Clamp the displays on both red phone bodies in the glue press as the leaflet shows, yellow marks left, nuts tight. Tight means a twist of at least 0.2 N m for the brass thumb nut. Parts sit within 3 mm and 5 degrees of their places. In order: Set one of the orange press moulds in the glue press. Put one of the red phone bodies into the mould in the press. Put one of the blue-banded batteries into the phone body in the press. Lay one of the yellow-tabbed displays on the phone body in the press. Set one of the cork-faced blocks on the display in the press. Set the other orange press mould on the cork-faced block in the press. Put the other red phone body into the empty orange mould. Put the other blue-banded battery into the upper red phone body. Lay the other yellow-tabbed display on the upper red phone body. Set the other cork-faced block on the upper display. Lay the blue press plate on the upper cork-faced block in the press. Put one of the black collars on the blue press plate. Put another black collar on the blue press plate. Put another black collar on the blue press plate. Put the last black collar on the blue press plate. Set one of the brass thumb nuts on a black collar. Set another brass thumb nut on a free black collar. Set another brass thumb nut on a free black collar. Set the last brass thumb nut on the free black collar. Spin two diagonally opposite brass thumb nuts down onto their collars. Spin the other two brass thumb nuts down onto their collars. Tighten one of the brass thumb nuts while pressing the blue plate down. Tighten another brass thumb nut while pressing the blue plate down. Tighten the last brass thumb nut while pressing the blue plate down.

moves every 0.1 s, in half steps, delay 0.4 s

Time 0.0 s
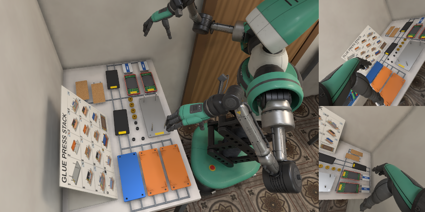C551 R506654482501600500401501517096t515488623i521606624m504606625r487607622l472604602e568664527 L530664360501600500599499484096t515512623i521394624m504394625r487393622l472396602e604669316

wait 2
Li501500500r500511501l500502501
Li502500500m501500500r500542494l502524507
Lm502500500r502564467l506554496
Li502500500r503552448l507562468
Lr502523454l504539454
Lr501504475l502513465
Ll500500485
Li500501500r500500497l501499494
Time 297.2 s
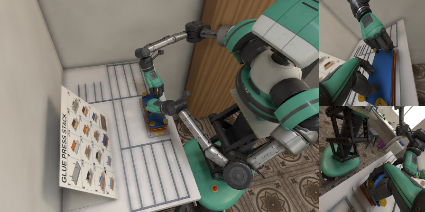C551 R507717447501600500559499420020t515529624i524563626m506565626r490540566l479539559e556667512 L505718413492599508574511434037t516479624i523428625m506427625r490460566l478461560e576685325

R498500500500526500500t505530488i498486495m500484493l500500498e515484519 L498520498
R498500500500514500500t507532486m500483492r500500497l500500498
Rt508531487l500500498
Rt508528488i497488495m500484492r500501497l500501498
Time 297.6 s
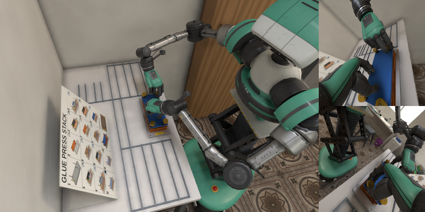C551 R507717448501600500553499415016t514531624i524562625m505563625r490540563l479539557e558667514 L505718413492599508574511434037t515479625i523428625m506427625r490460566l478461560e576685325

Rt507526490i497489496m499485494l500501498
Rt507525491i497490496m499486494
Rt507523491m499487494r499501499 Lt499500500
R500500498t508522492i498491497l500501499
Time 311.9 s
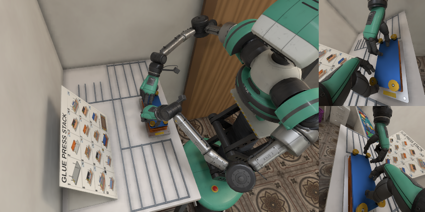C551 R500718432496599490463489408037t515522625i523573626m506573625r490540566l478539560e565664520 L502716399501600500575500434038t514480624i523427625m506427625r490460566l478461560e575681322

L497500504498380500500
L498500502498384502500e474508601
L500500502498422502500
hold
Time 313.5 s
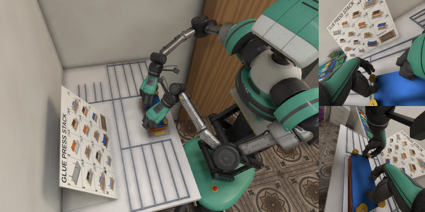C551 R500718432496599490463489408037t515521624i523573626m506573625r490540566l478539560e565664520 L503717398500600500584500554038t514479624i523427625m506427625r490460566l478461560e572688343

hold
hold
hold
hold
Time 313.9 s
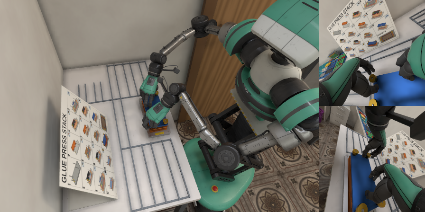C551 R500718432496599490463489408037t515521624i523573626m506573625r490540566l478539560e565664520 L503717398500600500584500554038t514479624i523427625m506427625r490460566l478461560e572688343

Rt500500501
hold
hold
hold
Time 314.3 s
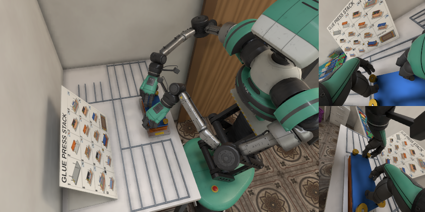C551 R500718432496599490463489408037t515521624i523573626m506573625r490540566l478539560e565664520 L503717398500600500584500554038t514479624i523427625m506427625r490460566l478461560e572688343

hold
hold
hold
L496500497t501498500i500502500m500502500
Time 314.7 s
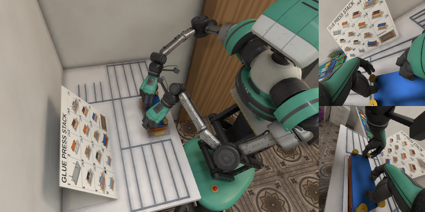C551 R500718432496599490463489408037t515521625i523573626m506573625r490540566l478539560e565664520 L503717398500600500584500554038t514479624i523427625m506427625r490460566l478461560e572688343

L496498497500498498500t501493500i500508500m500507500
Lt500488500i500512500m500512500
L498500502500500500500t500491500i500509500m500508500
Lt501491498i500504499m500504499r500500499l501500499
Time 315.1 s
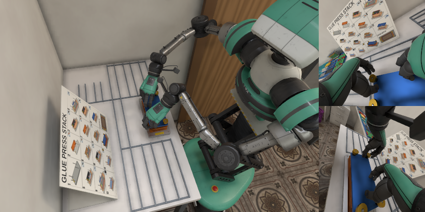C551 R500718432496599490463489408037t515521625i523573626m506573625r490540566l478539560e565664520 L503717398500600500584500554038t514479624i523427625m506427625r490460566l478461560e572688343

Lt502480493i499507497m500507496r500500497l501500497
L496502497t504468485i498513494m499514492
Lt504467484i498514494m499515492r500500497
L495500497500518500500t504465484i498516494m499517492r500500497l501500497
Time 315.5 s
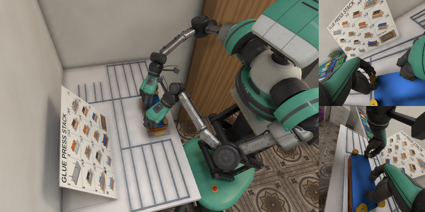C551 R500718432496599490463489408037t515521625i523573626m506573625r490540566l478539560e565664520 L502717398500600500584500555020t515472625i524437626m506436626r490460566l478461560e572688344

Rt499499500 L495500497500552500500t504466485m500516493r500500497
L495500497500578500500r500500497
L494500499500588500500i497514495r500500497l500500498
L494500499500588500500t500466485m499514494l500500498e514482429
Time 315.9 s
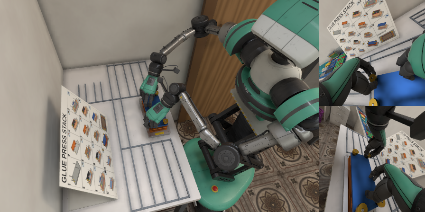C551 R500718432496599490463489408037t515521625i523573626m506573625r490540566l478539560e565664520 L503717398500600500584500554016t515469623i524439624m506437624r490460563l479461557e572688343

R500518500 L494500499502588500500t498467485i497513495m499513494r500499497l500499498
L494500501502590500500t497468486m499512495
Rt500499500 L494500501502590500500t496469487i497512495m499511495l500499499
L494500499502588500500t496470487r499499499l500499499
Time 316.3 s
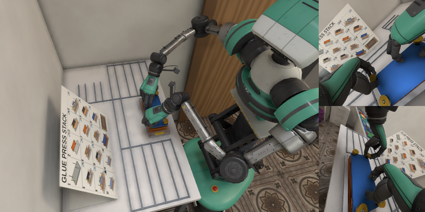C551 R500718432496599490463489408038t514520624i523573626m506573625r490540566l478539560e565664520 L502717398501600500600499502015t520469624i524440624m507439624r491460559l479461554e575687332

Rt501500500 L494500501502588500500t496471488i498512496
R500518500t501500501 L494500501500588500500t495471488r499499499l500499499
L494500501502588500500
L494500501502588500500
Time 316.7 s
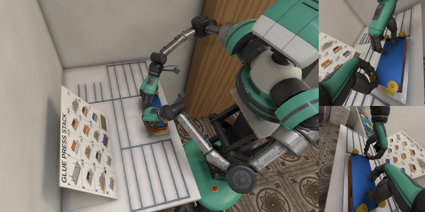C551 R500718432496599490463489408038t514520624i523573626m506573625r490540566l478539560e565664520 L502717398501600500585499448015t520469624i524439624m506439624r491460557l479460552e576682321

L494500501502590500500t494471488r500498499
R500520500 L494500501500590500500
L496500501500590500500t493472488
L495500503500590500500t493473489m500511496
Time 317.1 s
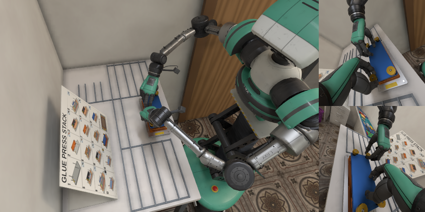C551 R500718432496599490463489408037t515521624i523573626m506573625r490540566l478539560e565664520 L503717398501600500530499405015t519469624i524439625m506439624r490459556l478459551e572678322

L495500503500590498500t493473489i498512496e457440602
L495500503500570498500
Rt501500501 L495500503500536500500t493474489e485466546
hold
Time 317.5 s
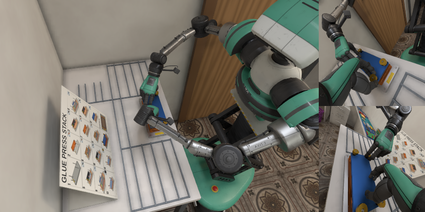C551 R500718432496599490463489408037t515521624i523573626m506573625r490540566l478539560e565664520 L503717398501600500467500406015t518469624i524439625m506438624r490457556l478459551e564672335

Lt493475490i497511496m500511495
R500518500
Lt496485495i499507498m500507497
L493500503t499497500i501501500m500501500
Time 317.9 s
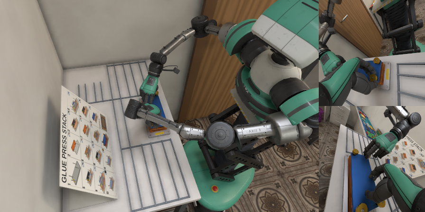C551 R500718432496599490463489408037t515521624i523573626m506573625r490540566l478539560e565664520 L503717398502600500433501425016t517469624i524439625m506438625r490457556l478459551e557663350

Rt501500500 L494500501500498500500t500501500i501499500m500499500
L494502501500494500500t500501500i500499500m500499500e502494490
L496502501500474500500t499502500i500499500m500498500e506504458
L496502499500438500500i500498500m500498500
